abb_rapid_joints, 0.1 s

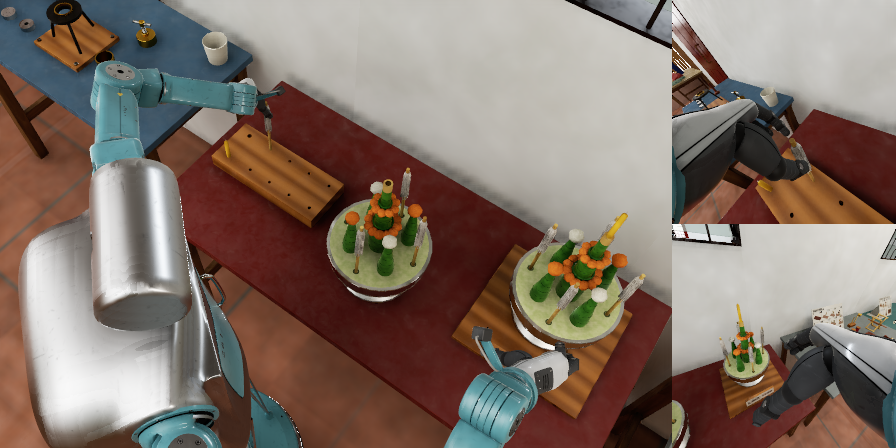R joints 78 52 -49 98 -112 74 -112, 573 -236 552, 17 55 -82, 96 -29 0, 96, tips 15 -12 123, 21 106 124, 4 106 125. L joints -7 80 -17 90 32 -63 130, 368 662 228, 34 5 -94, 13 -99 0, 29, tips 22 -15 125, 21 -78 125, 5 -40 64. Torso joints 439. Camera 165 -466 1533, 18 48 -86, 94 -33 1
T_ROB_R: MoveAbsJ [77.6,51.9,-48.7,98.4,-112.1,73.5,-111.6], vmax, fine, tool0;
T_ROB_R: g_MoveTo 96.0;
T_ROB_R: Set_thumb [15.1,-12.0,123.1];
T_ROB_R: Set_index [21.2,105.6,124.3];
T_ROB_R: Set_middle [4.0,106.3,125.3];
T_ROB_L: MoveAbsJ [-6.9,79.6,-16.9,90.4,31.7,-62.5,130.3], vmax, fine, tool0;
T_ROB_L: g_MoveTo 29.2;
T_ROB_L: Set_thumb [21.8,-14.7,124.6];
T_ROB_L: Set_index [21.4,-77.9,125.3];
T_ROB_L: Set_middle [5.2,-39.9,64.4];
Set_torso [439.0];

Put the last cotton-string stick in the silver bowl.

T_ROB_R: Set_thumb [15.0,-12.0,123.1];
T_ROB_L: MoveAbsJ [-6.0,78.3,-17.3,89.5,30.7,-62.5,129.6], vmax, fine, tool0;
T_ROB_L: g_MoveTo 29.5;
T_ROB_L: Set_thumb [21.8,-14.8,124.6];
T_ROB_L: Set_index [21.0,-78.3,125.4];
T_ROB_L: Set_middle [5.2,-39.9,64.3];
